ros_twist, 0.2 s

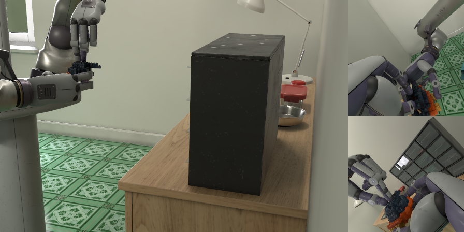R 569 -37 206, -62 78 -6, 79 62 0, 47, tips 17 15 137, 26 88 138, 6 68 139, -11 28 71. L 570 -19 256, 5 -8 -100, -76 64 -9, 0, tips 17 -36 135, 24 -63 137, 5 -32 79, -11 -28 71. Camera 1556 -564 435, -72 63 -29, 65 76 1

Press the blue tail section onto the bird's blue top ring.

right_twist: {linear: {x: 0.000, y: 0.000, z: 0.000}, angular: {x: 0.00, y: 0.00, z: 0.00}}
right_gripper: {position: 0.032}
right_thumb: {thumb_x: 0.000, thumb_y: 0.000, thumb_z: 0.000}
right_index: {index_x: 0.000, index_y: 0.000, index_z: 0.000}
right_middle: {middle_x: 0.000, middle_y: 0.000, middle_z: 0.000}
right_ring: {ring_x: 0.000, ring_y: 0.000, ring_z: 0.000}
left_twist: {linear: {x: 0.000, y: 0.000, z: 0.008}, angular: {x: 0.00, y: 0.00, z: 0.00}}
left_gripper: {position: 0.019}
left_thumb: {thumb_x: -0.006, thumb_y: 0.123, thumb_z: 0.014}
left_index: {index_x: 0.010, index_y: -0.141, index_z: 0.018}
left_middle: {middle_x: 0.000, middle_y: -0.010, middle_z: 0.049}
left_ring: {ring_x: 0.000, ring_y: -0.001, ring_z: 0.050}
